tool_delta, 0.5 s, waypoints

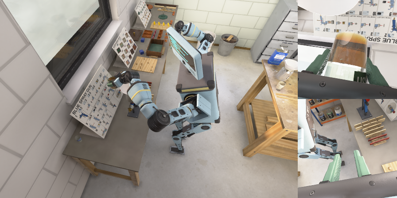R 233 914 1300, -24 68 -70, -95 -1 32, 30. L -242 812 772, -70 60 39, -49 0 -87, 74. Base. Camera 2079, 0 79 61, 100 -1 0

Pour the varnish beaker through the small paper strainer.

R499500500 L499499500500500500494 B500500500
